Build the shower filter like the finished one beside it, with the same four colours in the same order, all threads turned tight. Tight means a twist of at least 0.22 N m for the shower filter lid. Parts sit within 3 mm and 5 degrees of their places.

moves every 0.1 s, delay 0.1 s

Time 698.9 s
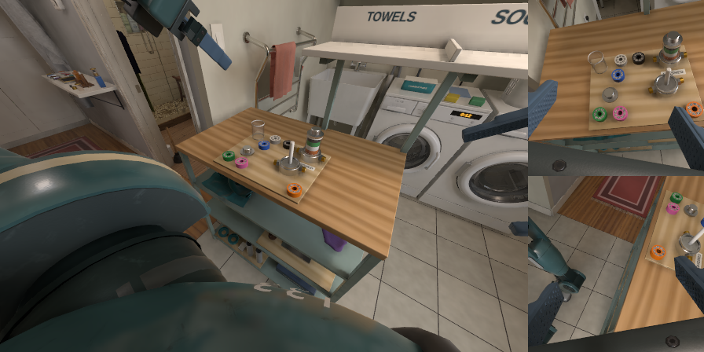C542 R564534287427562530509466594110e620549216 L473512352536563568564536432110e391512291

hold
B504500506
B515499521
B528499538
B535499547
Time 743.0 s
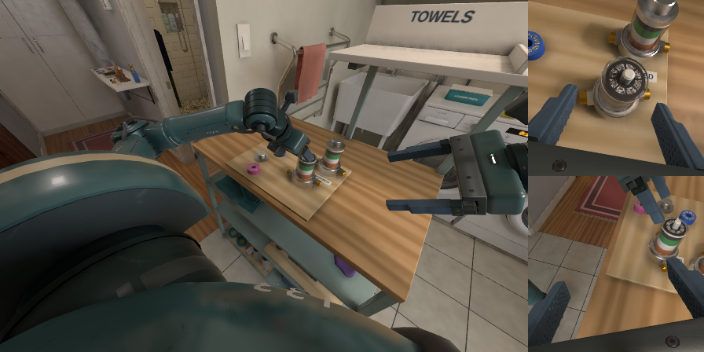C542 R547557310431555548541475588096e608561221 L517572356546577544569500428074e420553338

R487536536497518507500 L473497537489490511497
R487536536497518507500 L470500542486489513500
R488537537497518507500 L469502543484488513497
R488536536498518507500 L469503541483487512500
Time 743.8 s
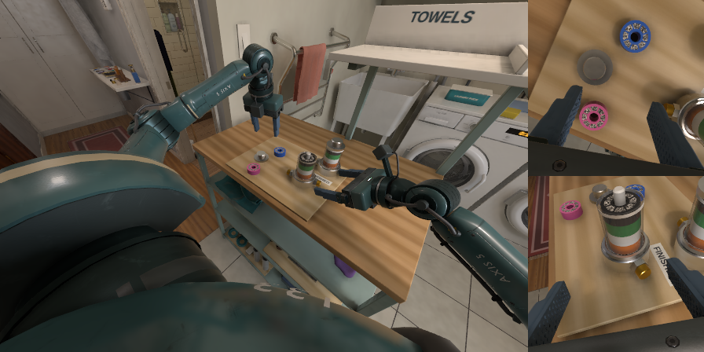C542 R536588341451548573581495558096e593577234 L493575388508599514588499453062e431549343

R488528530499510504500 L489517515493494505497
R491520523499507502500 L494525507494494504500
R494512515499504501500 L497530502494495503497
R498504507 L499527499495496502500
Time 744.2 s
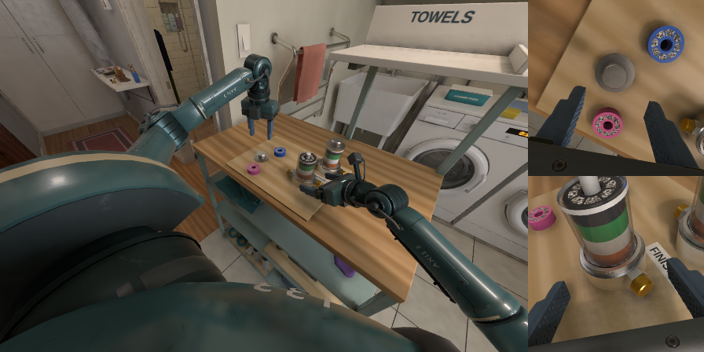C542 R531596351456547577587500549096e584581240 L490584391502600504592500460056e434552344

L500520499496498502496
R501500500 L500510499498499501500
hold
L500500500
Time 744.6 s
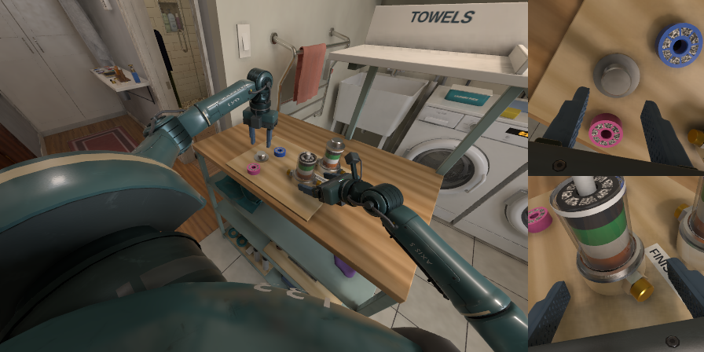C542 R531597352457547577587500549096e584581240 L490590391500600500593500463052e435553343

hold
L500502500
L500509501
L501518503
L501525503
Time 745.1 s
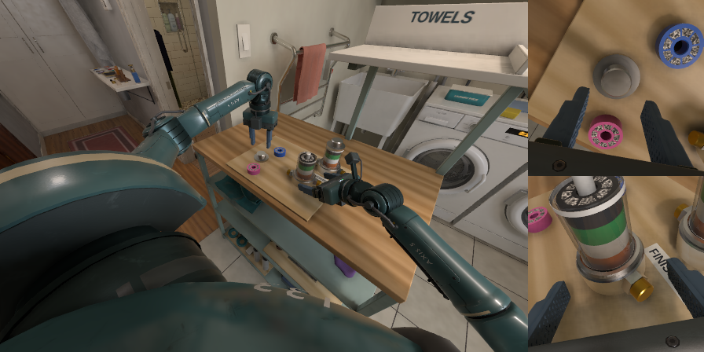C542 R531597352457547577587500549096e584581240 L490592392500600500593500463052e435554343

L501527502
L500521501
L499514501
L499507500
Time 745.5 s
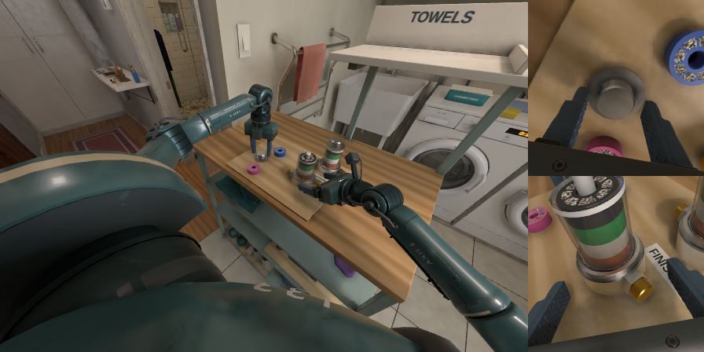C542 R531597352457547577587500549096e584581240 L490602392500600500593500463052e435557342

hold
hold
hold
L500500501500500500460
L500500501500500500460
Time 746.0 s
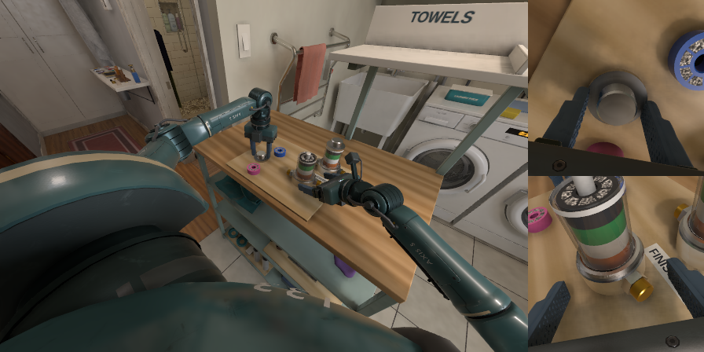C542 R531597352457547577587500549096e584581240 L490603392500600500593500463052e435558342

L501500500500500500460
L501500499500500500460
L500500500500500500490
L500500500500500500490
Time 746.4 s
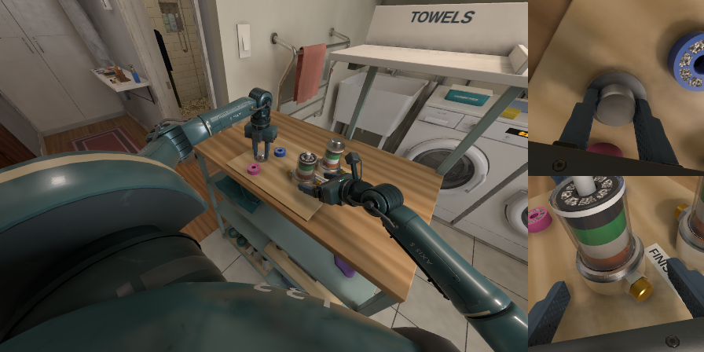C542 R531597352457547577587500549096e584581240 L490603392500600500593500463035e435558342

L500500500500500500490
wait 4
R496501506 L501491499
R492503511 L503483497
R489504514 L506476495500495500500
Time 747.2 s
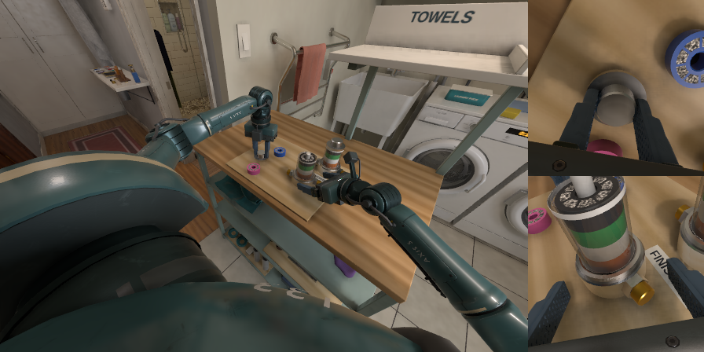C542 R530597354457547577587500549096e582581242 L491600392500600500593500463035e435557343

R490504514 L509474491500489500500
R491505513 L515472487500483500500
R492506512 L519472483500476500500e508490504
R494506510 L523471479500469500500e508483505
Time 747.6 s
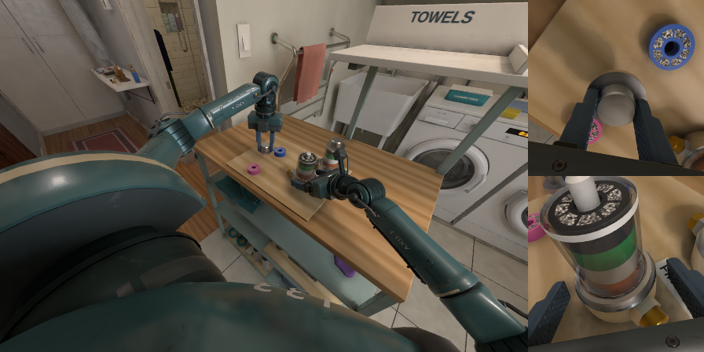C542 R526600360457547577587500549096e576580247 L497588387500600501599500487035e438553344

R496504507 L525471477499464500500e509474506
R498502504 L526472477499461500500e510473505
R500501501500500500460 L526472477500460500500e511473504
R501501500500500500460 L525474476500460500500e513474504
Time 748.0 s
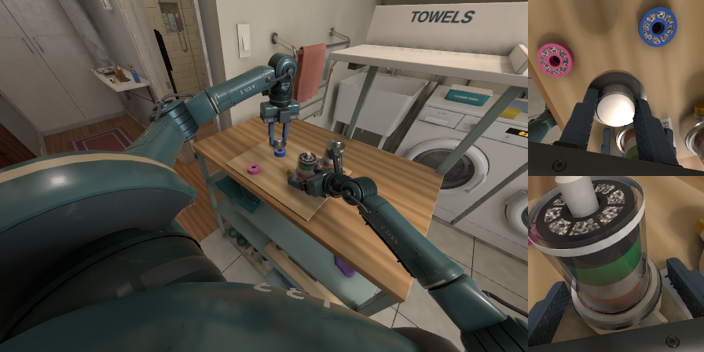C542 R524601362457547577587500549095e574579249 L508576377500600500591500541035e442542346

R500500500500500500460e500500500 L525475477500461499500e514475502
R500500500500500500460 L524480478500466499500e514480501
R500499500501500500460 L523484480499471500500e514482500
R500499500501500500490 L519491483499477500500e513488500
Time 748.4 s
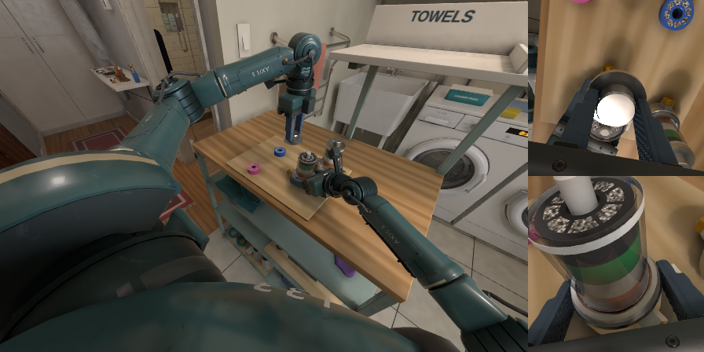C542 R524600362456547577587500549077e574579249 L519567366500600500556500583035e449533347

R500499500501500500490 L517497484500482500500
R500499500500500500490 L516506485500485500500
L515511487500486500500
L511512490500489500500
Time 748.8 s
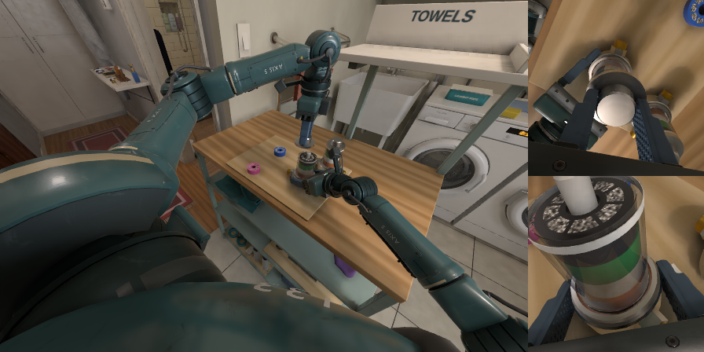C542 R524600362456547577587500549077e574579249 L525569361500600500538500592035e454532347

L507510493500493499500
L504505496
hold
hold
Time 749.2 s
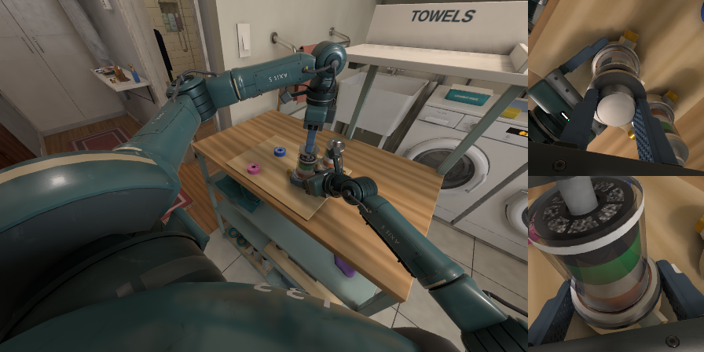C542 R524600362456547577587500549077e574579249 L527572359500600500533500595035e454533347

hold
L500500500
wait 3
L500502500
L500505500
R500498500 L500507500
L500507500500499500500
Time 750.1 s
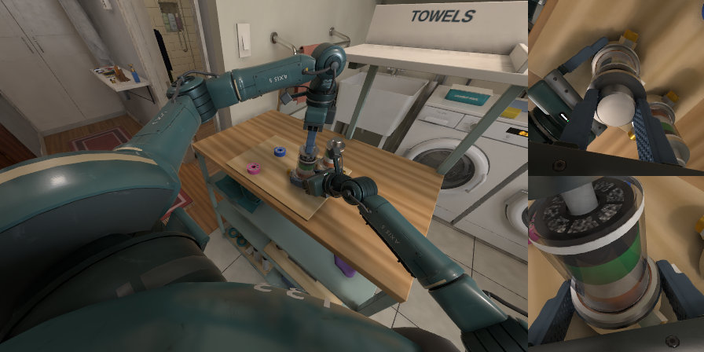C542 R524600362456547577587500549077e574579249 L527573359500600500533500595035e454534347

L500506500
L500506500
hold
hold
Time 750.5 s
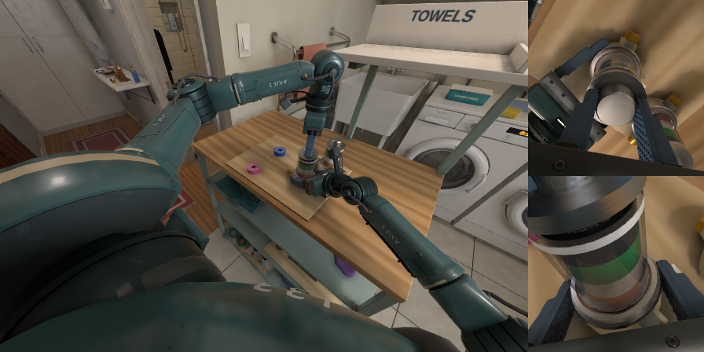C542 R524600362456547577587500549077e574579249 L527576359500600500532500595035e454535347

L500502500500508500500
L500502500500519500500
L500502500500535500500
L500502500500549500500
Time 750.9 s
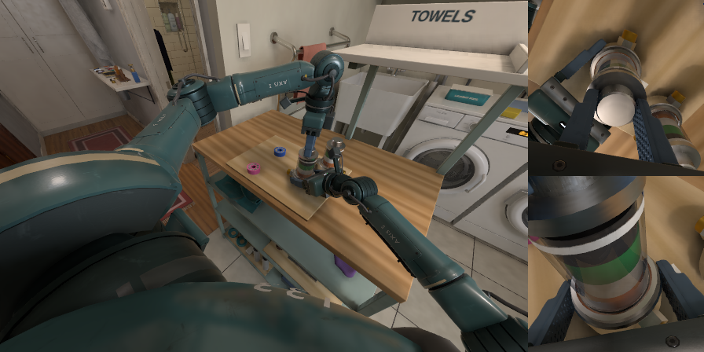C542 R525600362456547577587500549077e574579249 L527576359500600500557500582035e454535347

L500502500501555500500
L500502500501558500500
L500502500501557500500
L500502500501556500500
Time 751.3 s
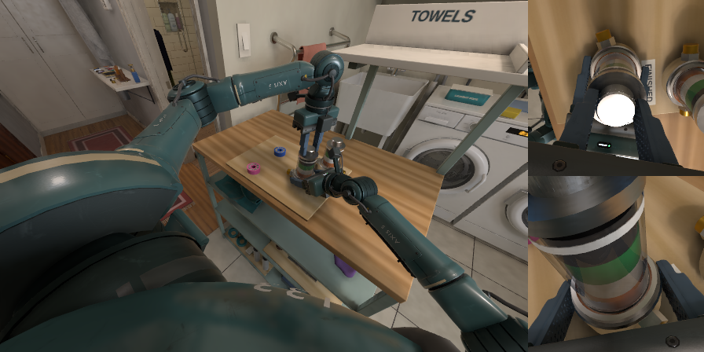C542 R524600362457547577587500549077e574579249 L527576359500600500599500515035e454536347

L500502500501557500500
L500502500500557500500e500498500
L500502500500557500500
L500502500501557500500
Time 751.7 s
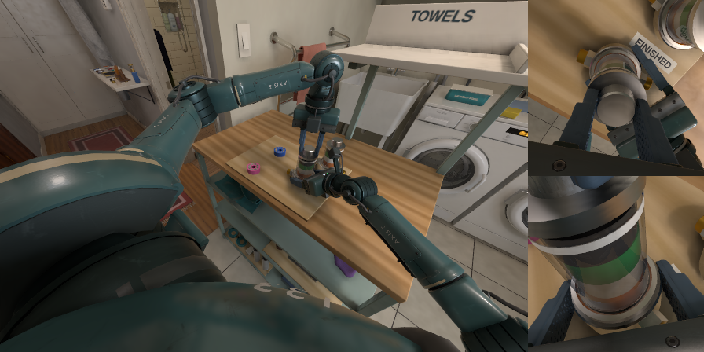C542 R524600362456547577587500549077e574579249 L527576359500600500584500446035e454535347

L500502500501557500500
L500502500501557500500
L500502500501558501500
L500501500501557501500
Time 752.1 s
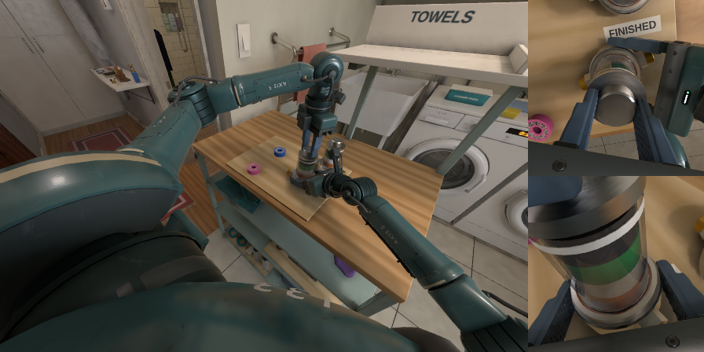C542 R525601362457547577587500549077e574579249 L527576359501600500516500401035e454536347

L500501500501557500500
L500501500501557500500
L500501500501557500500
L500501500501557500500
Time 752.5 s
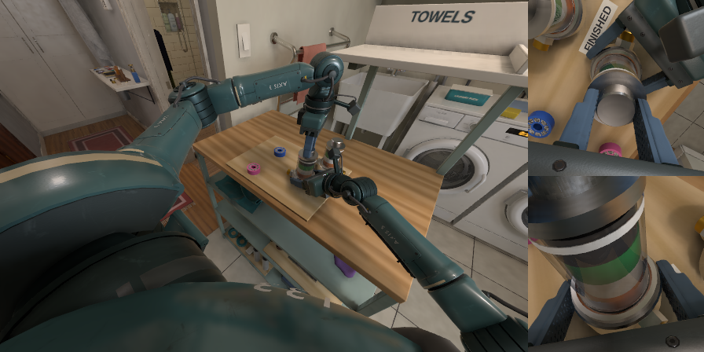C542 R524601362457547577587500549077e574579249 L527576359500600500438500422035e454536347

L500501500501557500500e500498500
L500501500501557500500
L500501500500556500500
L500501500500556500500
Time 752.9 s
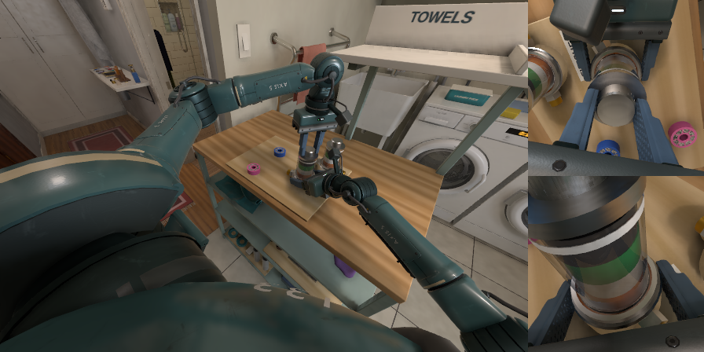C542 R524601362457547577587500549077e574579249 L527577359500600500400500494035e454536347

L500501500500556500500
L500501500500557500500
L500501500500556500500
L500501500501552500500
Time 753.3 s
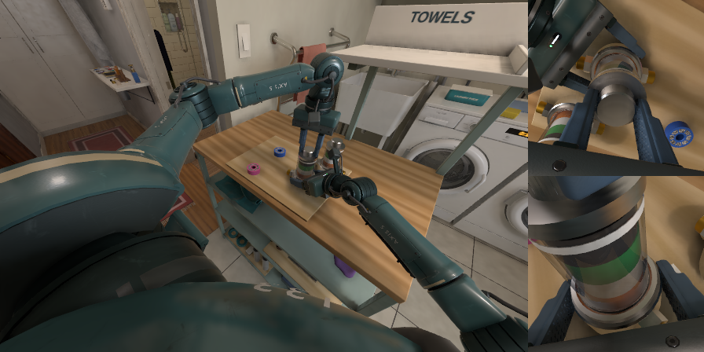C542 R524601362457548577587500549077e574579249 L527577359500600500429500570035e455537347

R500498500501500500500 L500501500501533500500
L500501500500512500512
L500501500500502500500
hold
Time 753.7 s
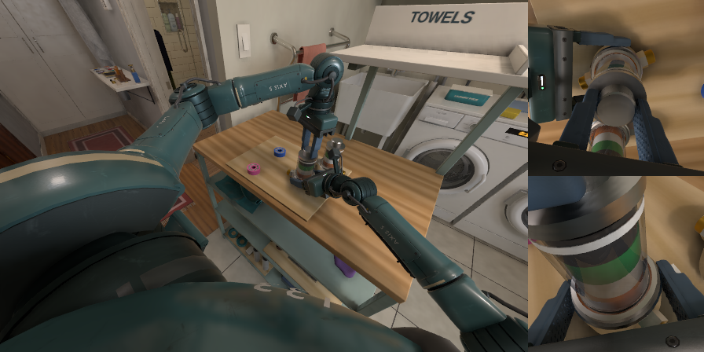C542 R524601362457547577587500549077e574579249 L527577359500600500462500592040e454537347

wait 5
L500499499
hold
hold
hold
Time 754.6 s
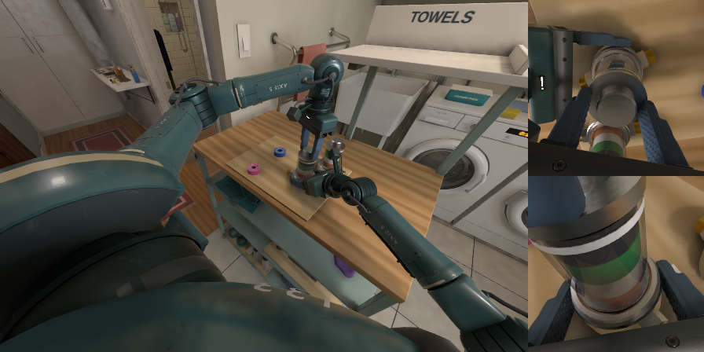C542 R524601362457547577587500549077e574579249 L527577359500600500461500592047e454537347

L499499500500492500500
L499498500500481500500
Re501500501 L500498500500467500500e499496500
L500499499500455500500
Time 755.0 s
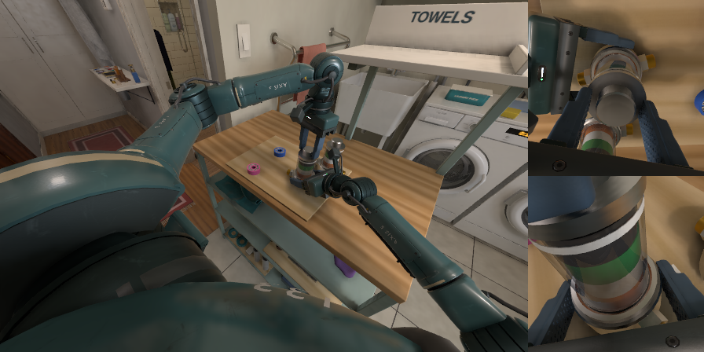C542 R524601362457547577587500549077e574579249 L527576359500600500438500578047e454536347

L500500499500448500500
L500500500500447500500
L500500500500447499500
L500500499500447499500
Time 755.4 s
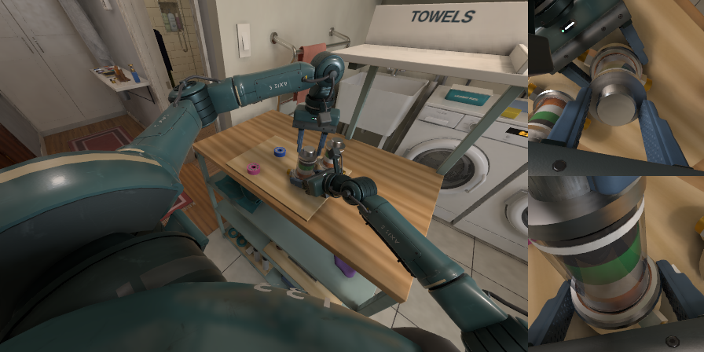C542 R524601362457547577587500549077e574579249 L527576359500600500401500512047e454536347

L500500499500448500500
L500499499500447500500
L500499500500448500500
L499500500500447500500e500498500
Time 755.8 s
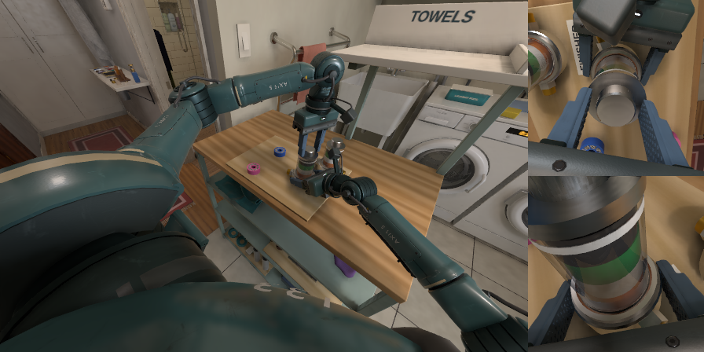C542 R524601362457547577587500549077e574579249 L527576359500600500421500439047e454536347

L500500500500447499500
L500499499500447499500
L500500499499447500500
L500500500499447500500
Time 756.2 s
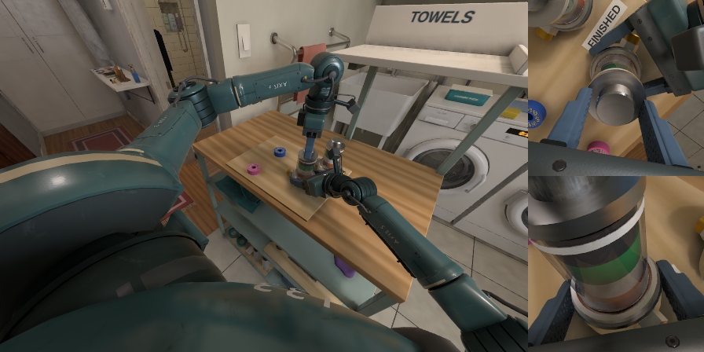C542 R524601362457547577587500549077e574579249 L527576359500600500487500401047e454536347

L500500500500447500500
L500499500500447500500e500498500
L500499499500447500500
L500500499500447500500
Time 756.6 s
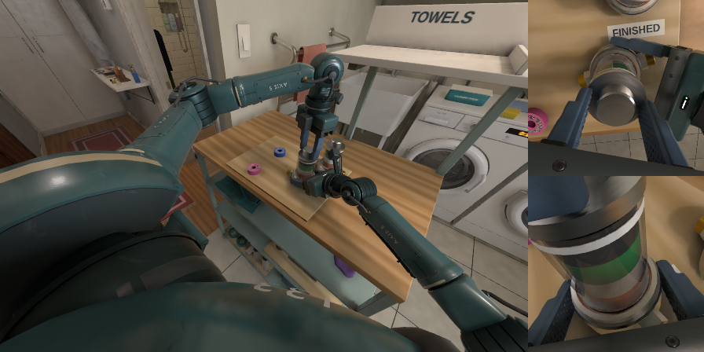C542 R524601362457547577587500549077e574579249 L527576359500600500561500421047e454536347

L499500499500447500500
L500500500500447500500
Re502500499 L500500500500448500500e499497500
L500500500500448500500
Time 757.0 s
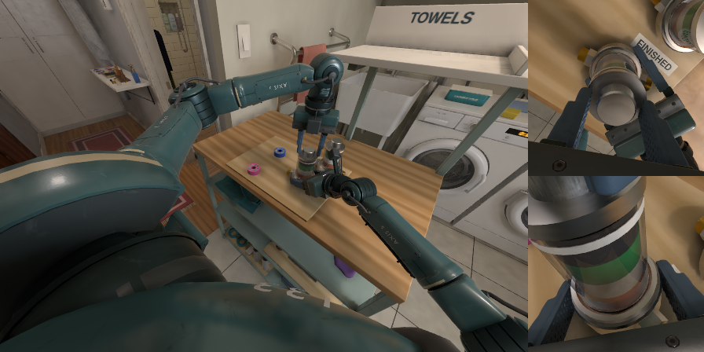C542 R524601362457547577587500549077e574579249 L527577359500600500599500486047e454536347

L499499500500447500500
L500499499500447500500
L500499499500447500500
L500499499500447500500
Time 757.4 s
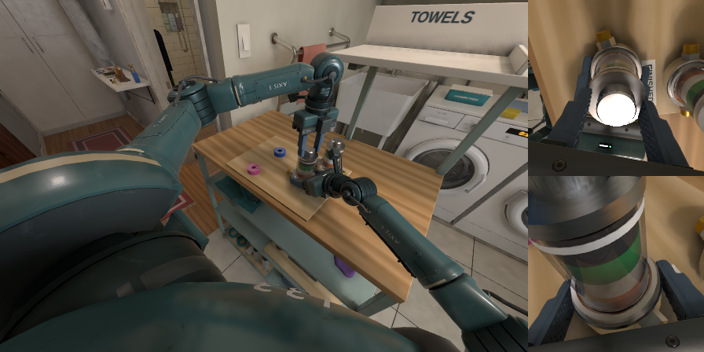C542 R524601362457547577587500549077e574579249 L527577359500600500580500560047e454536347

L500500500500447500500
L500500500500451500500
L500500500500469500500
L500500499500488500500
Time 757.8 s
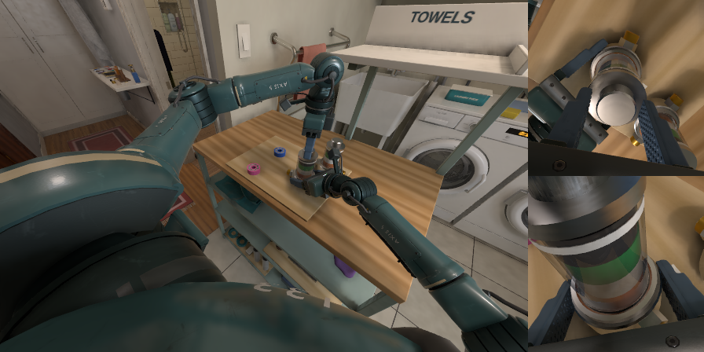C542 R524601362457547577587500549077e574579249 L527577359500600500527500596047e454536347

hold
L500499499500500500460
L500499500500500500460
L500499500500500500460
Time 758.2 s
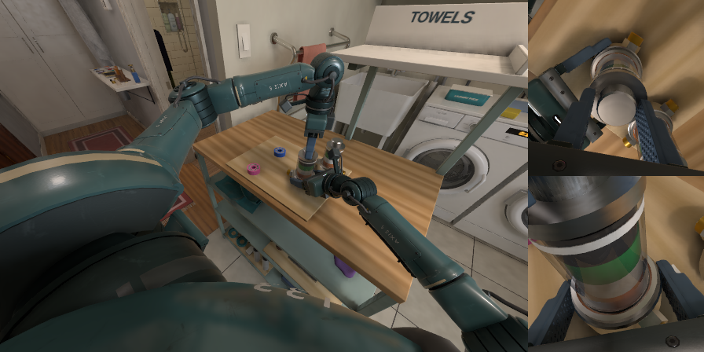C542 R524601362457547577587500549077e574579249 L527576359500600500524500597035e454536347

hold
hold
hold
L499501499500509500500
L499501499500519500500
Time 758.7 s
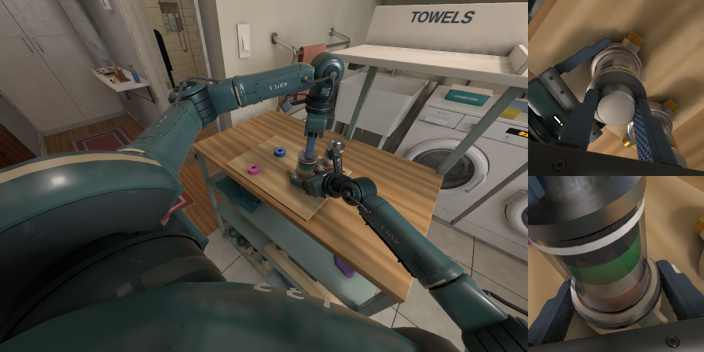C542 R524601362457547577587500549077e574579249 L527576359500600500529500596035e454536347

L500501500500533500500
L500501500500546500500
Re502500499 L500501500500552500500e499498500
L500501499500553500500
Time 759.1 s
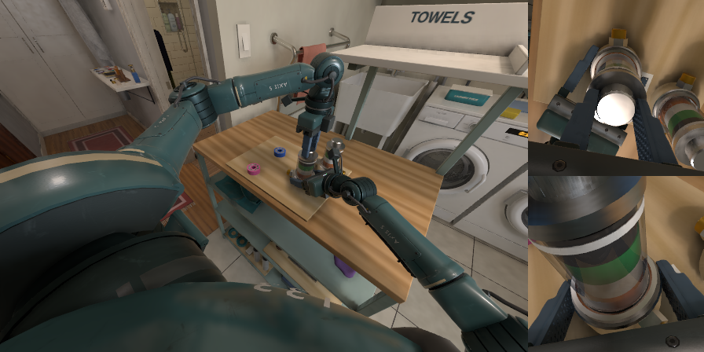C542 R524601362457547577587500549077e575579249 L527577359500600500579500562035e454536347

L500501499500553500500
L500501500500553500500
L500501500500553500500
L500501500500553500500
